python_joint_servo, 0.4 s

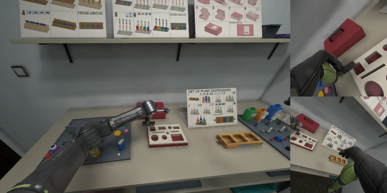R joints 120 72 -58 113 -81 115 -137, 333 -337 463, -1 0 -100, 100 0 -1, 96, tips 15 -12 123, 21 106 124, 4 106 125, -13 107 122, -28 104 102. L joints 67 17 -67 80 30 -91 64, 604 84 109, -3 8 -100, -97 -22 1, 0, tips 15 -38 124, 24 -54 125, 6 -53 125, -10 -43 56, -22 -42 51. Torso joints 461. Base. Head 10 30. Camera 112 13 605, 85 15 -51, 17 -99 0
right.servo_j([2.098, 1.252, -1.011, 1.976, -1.417, 2.002, -2.395])
right.gripper.move(0.096)
right.move_thumb(0.015, -0.012, 0.123)
right.move_index(0.021, 0.106, 0.124)
right.move_middle(0.004, 0.106, 0.125)
right.move_ring(-0.013, 0.107, 0.122)
right.move_little(-0.028, 0.104, 0.102)
left.servo_j([1.177, 0.292, -1.169, 1.405, 0.522, -1.584, 1.123])
left.gripper.move(0.000)
left.move_thumb(0.015, -0.038, 0.124)
left.move_index(0.024, -0.054, 0.125)
left.move_middle(0.006, -0.053, 0.125)
left.move_ring(-0.010, -0.043, 0.056)
left.move_little(-0.022, -0.042, 0.051)
torso.move(0.461)
base.move(0.000, 0.000, 0.000)
head.move(0.171, 0.528)

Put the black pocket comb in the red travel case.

right.servo_j([2.098, 1.250, -1.011, 1.980, -1.417, 2.001, -2.389])
left.servo_j([1.190, 0.092, -1.242, 1.290, 0.471, -1.646, 1.242])
left.move_thumb(0.016, -0.050, 0.120)
left.move_index(0.023, -0.049, 0.123)
left.move_middle(0.006, -0.047, 0.122)
left.move_little(-0.021, -0.042, 0.050)
